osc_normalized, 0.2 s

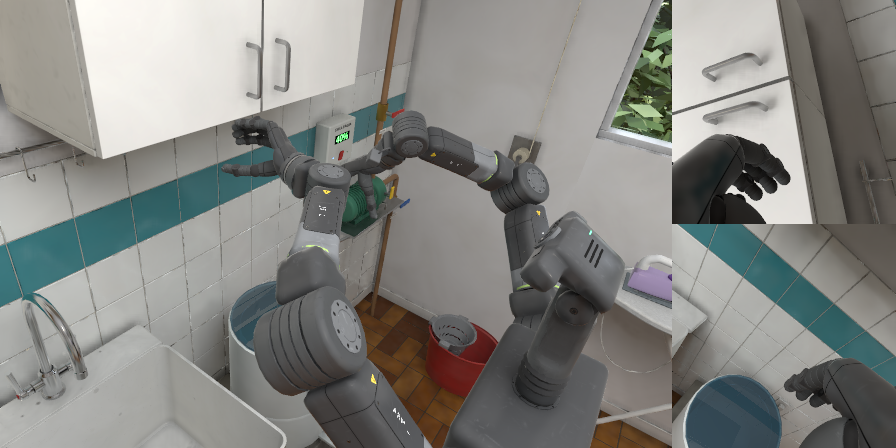R 480 -224 1387, 0 0 -100, 100 0 0, 96, tips 15 -12 123, 21 106 124, 4 106 125, -13 107 122, -28 104 102. L 600 14 1543, 90 39 -19, -44 82 -37, 61, tips 15 -9 125, 21 -85 126, 4 -85 125, -12 -86 122, -26 -82 111. Camera 7 584 1905, 45 -72 -52, -81 -58 10

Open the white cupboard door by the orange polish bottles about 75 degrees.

[0.000, 0.000, 0.000, 0.000, 0.000, 0.000, -1.00, 0.000, 0.000, 0.000, 0.000, 0.000, 0.000, 0.000, 0.000, 0.000, 0.000, 0.000, 0.000, 0.000, 0.000, 0.000, 0.047, -0.228, 0.132, 0.210, -0.204, -0.134, -0.28, 0.000, 0.000, 0.000, 0.000, 0.000, 0.000, 0.000, 0.000, 0.000, 0.000, 0.000, 0.000, 0.000, 0.000, 0.000]
